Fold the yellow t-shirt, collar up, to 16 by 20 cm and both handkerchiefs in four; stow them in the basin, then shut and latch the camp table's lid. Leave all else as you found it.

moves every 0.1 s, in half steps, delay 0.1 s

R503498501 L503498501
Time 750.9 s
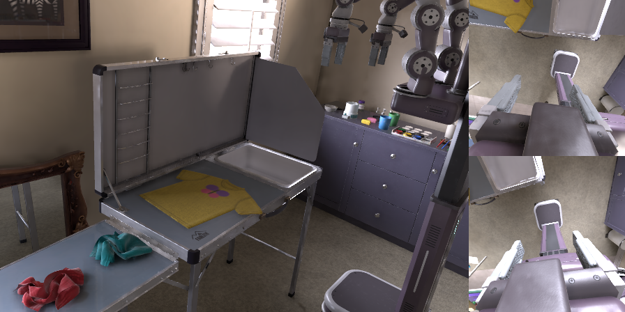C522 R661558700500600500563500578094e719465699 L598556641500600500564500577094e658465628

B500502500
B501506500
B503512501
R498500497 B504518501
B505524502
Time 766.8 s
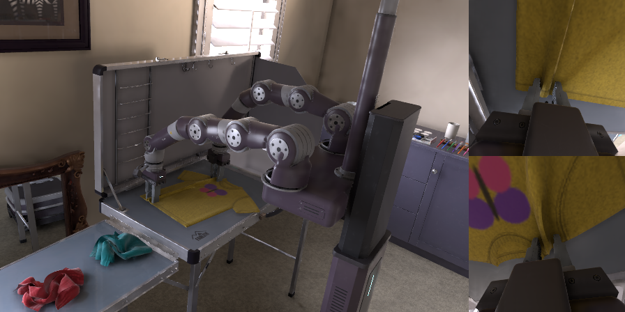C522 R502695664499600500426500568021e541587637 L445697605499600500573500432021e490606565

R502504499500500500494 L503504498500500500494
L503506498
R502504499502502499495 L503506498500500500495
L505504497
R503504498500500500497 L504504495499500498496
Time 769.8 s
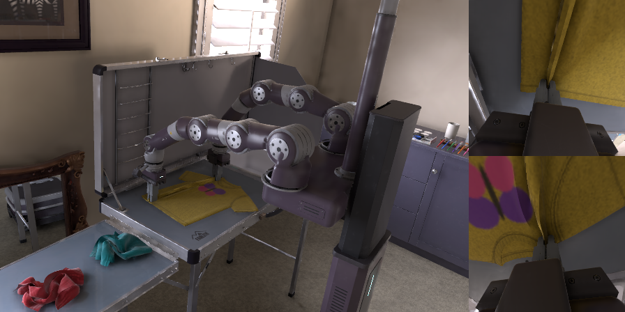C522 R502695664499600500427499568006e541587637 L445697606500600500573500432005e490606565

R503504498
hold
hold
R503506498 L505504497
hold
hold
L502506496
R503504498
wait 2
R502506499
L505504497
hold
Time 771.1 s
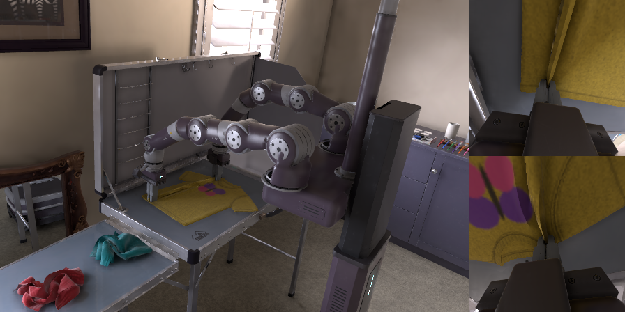C522 R502695664500600500427500568006e541587637 L445697606499600500573500432005e490606565

R503504498
hold
L502506496
hold
hold
R502506499 L505504497
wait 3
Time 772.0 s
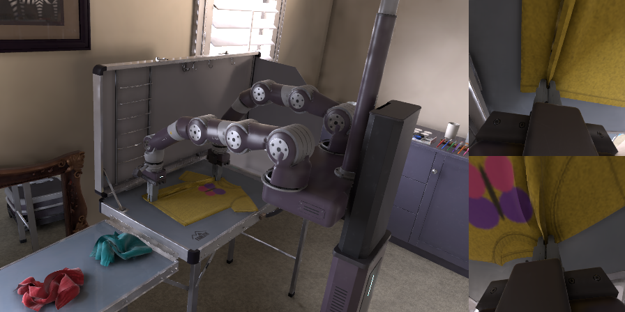C522 R502695664499600500427500568006e541587637 L445697606499600500573500432005e490606565

R503504498 L503506498
hold
hold
hold
R503506498 L504504495
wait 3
R502492499 L505490497503498501500
R502476499501498502500 L504474495
R498456501502498503495 L504454495502498503500
R498440501503498505500 L505440494503498505500
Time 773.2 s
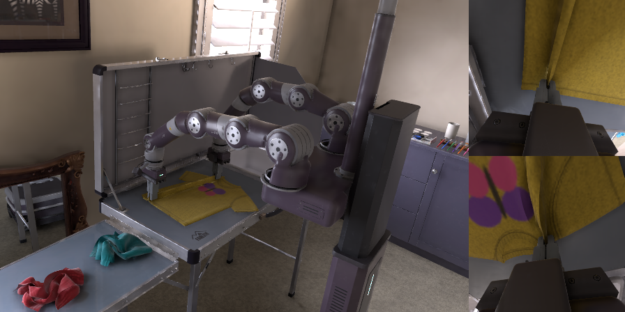C522 R501690664498600501426498568004e542582637 L445692605498600501574502433005e489596566

R497436502505498507500 L504432495505498507500
R497438502506498505500 L502436496505498507500
R493440505507498507500 L501438497506498508500
R493438505507498510500 L499438498507498510500
R492438506509496513500 L498438497508496512500
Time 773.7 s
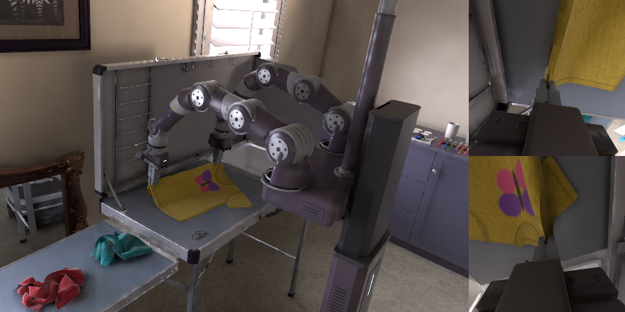C522 R500674665491599506425489566004e545567634 L445675605491599507575512434005e491574564

R491438504509496513500 L496436498508496512500
R489438505510498510500 L496438498508498512500
R487436506510498510500 L496438501508498512500
R486438507509496513500 L494440502509496513500
R487440509509496513500 L493438500509496513500
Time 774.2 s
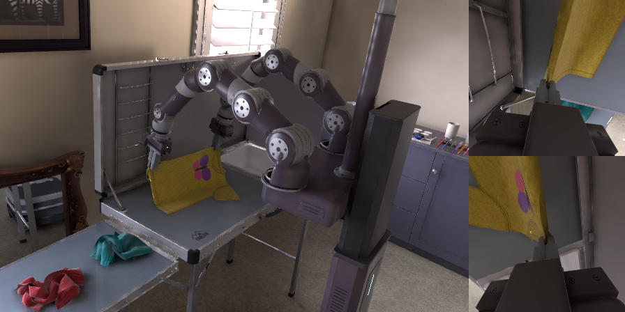C522 R496657667479597515426475562004e550553630 L443659605479596516574526439005e496558560

R487440509511498512500 L494440499508496512500
R487440509511496512500 L494440502508496512500
R486442507509496513500 L494442502508498512500
R485440510509498513500 L492442503509498513500
R484440511511498512500 L491440504511498512500
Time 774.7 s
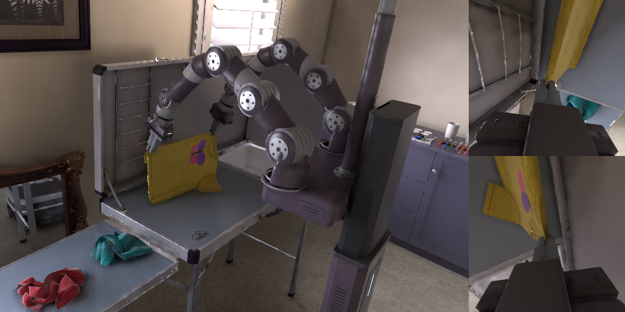C522 R492641670468592523428461557004e555544627 L441643606467592523572540444005e501546556

R482442512511498512500 L491442504511498512500
R481442511511498512500 L489442502509496513500
R480442514511498512500 L487442506509496513500
R479444515511498512500 L487444506511498512500
R477444516512498514500 L486444507511498512500
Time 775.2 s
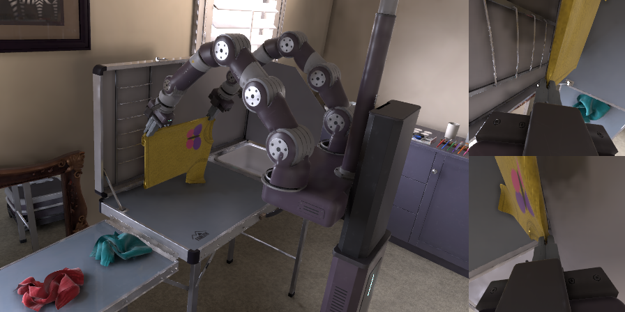C522 R487626674457585530432448551004e559538624 L438627608457585531568553450005e506539552

R477444516512498514500 L483444507509498513500
R477446516511498512500 L484446509509498513500
R480454514510498510500 L487456506508498512500
R487466509507498510500 L492466506506498508500
R493480505 L497480502
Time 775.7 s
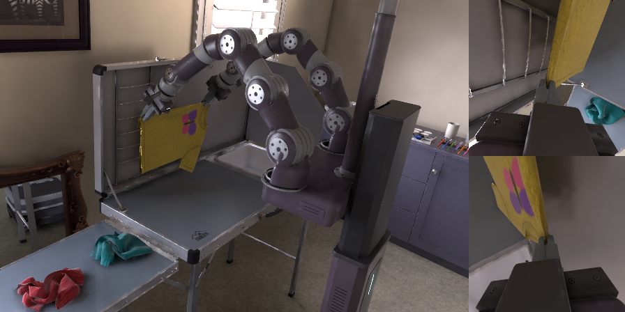C522 R481613678448577536437437545004e561535622 L434615610448577537563563456005e509535549

R499492503 L499492498501500502500
hold
hold
hold
hold
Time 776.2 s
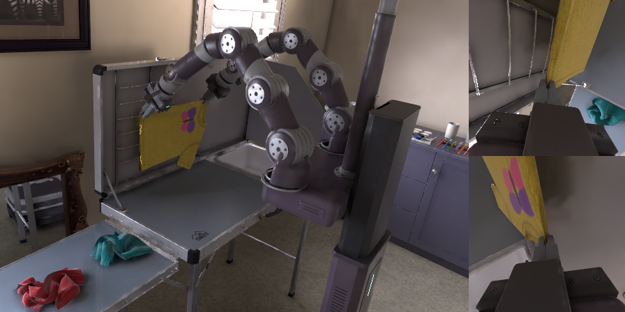C522 R480612678448577536437436545004e561535622 L433614610448577537563564456005e509534549

hold
hold
L502498499
hold
hold
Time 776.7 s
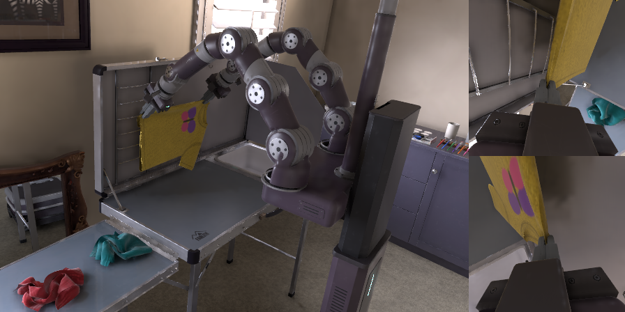C522 R481612678448577536437436545004e561535622 L433614611448577537563564456005e509534549

hold
hold
hold
hold
hold
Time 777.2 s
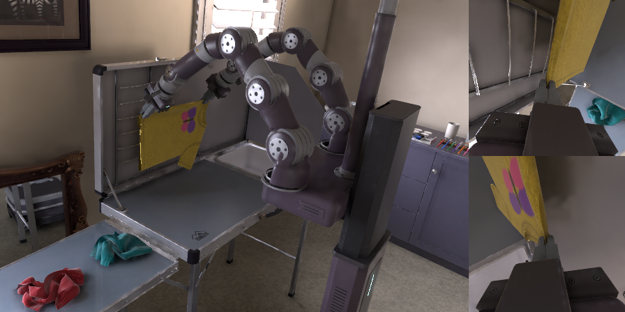C522 R481612678448577536437436545004e561535622 L434614611448577537563564456005e509534549

hold
hold
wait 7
Re502512499 Le497502502
hold
R508504494 L508506494
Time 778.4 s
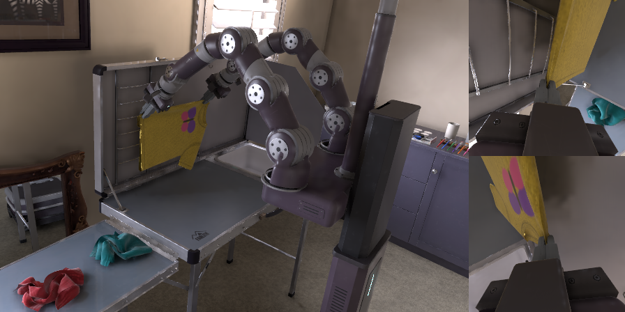C522 R480612678448577537437436545004e562537622 L433614611448577537563564456005e509534549

R515514490501500497500 L515512490499500498500
R523522484499500496500 L521524485497500495500
R531532478495500493500e507506495 L528532481495500493500e497502502
R535536476495500493500 L531538478495500493500
R535536476495500493500 L533538477494500495500
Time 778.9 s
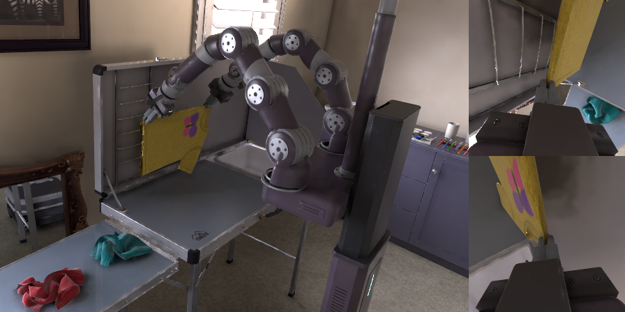C522 R486619675451580535435439546004e563537621 L438620607451580535565561454005e510534549

R535538476495500493500 L533538477494500495500
R536538475497500495500 L533538477497498495500
R536538475497500495500 L533536477497498495500
R533536475497500495500 L533538475497500495500
R535536476497500495500 L532536476496500498500e498504504
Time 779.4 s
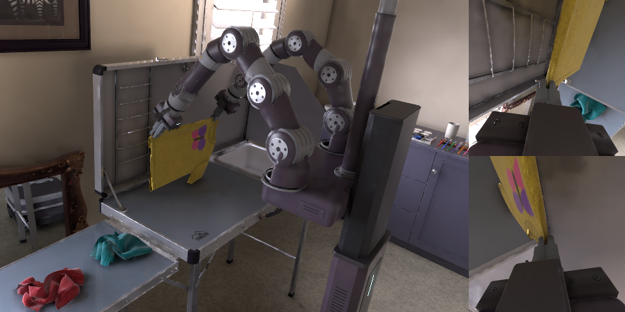C522 R495630668455583532432444548004e564537620 L447631601455583532568555452005e510534549

R535536476497500495500 L533538475495500496500e498504504
R536538475495500493500 L535536476497498495500e496504505
R535536476495500493500 L535538476497498495500
R535536476497500495500 L535538476498500497500
R536536475497500495500 L536538475498500497500
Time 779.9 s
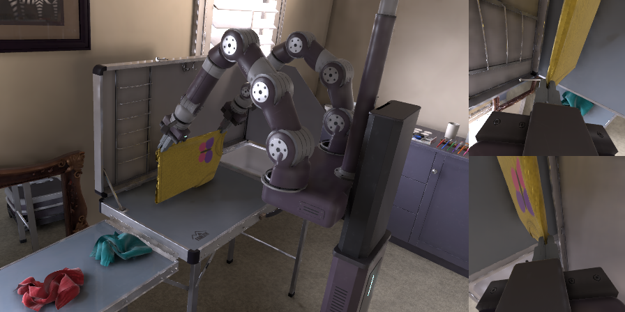C522 R503640662459586529429450550004e565538620 L456642595459587529571550450005e512537549

R536536475497500495500 L538538474497500495500
R535536476497500495500 L538540474495500493500
R535536476498500494500 L536540475495500493500
R535536476498500494500 L535538476497500495500
R535536476497500495500 L535536476498500497500
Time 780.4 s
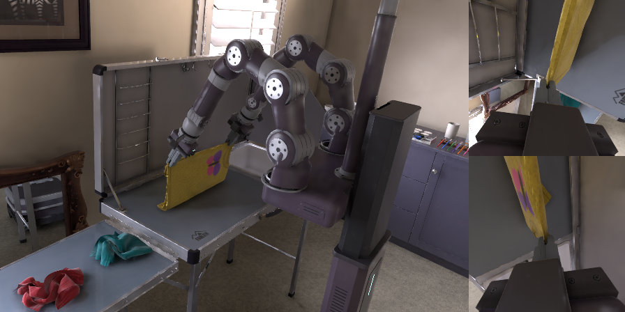C522 R513651656463589526427455551004e565541620 L465652589463589526573545449005e516544546

R536536475 L536538475498500497500
R536536475 L536538475499500498500
R533536475 L535538476501500502500
R533538475503500501500 L535538476502500503500
R535538476502500503500 L536538475502500503500
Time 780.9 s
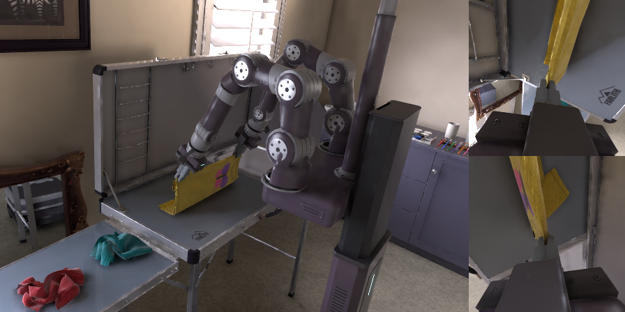C522 R521661649464590525426456552004e563546620 L474663583464590526573544449005e524554540

R529532475 L530532477e522530482
R523522484501500502500e494510502 L523524484501500502500e508514494
R520518491503500501500 L518520488501500502500e499508503
R520518491503500501500 L518518490502500503500e496504508
R526524485501500502500 L525524487504500502500e494506509
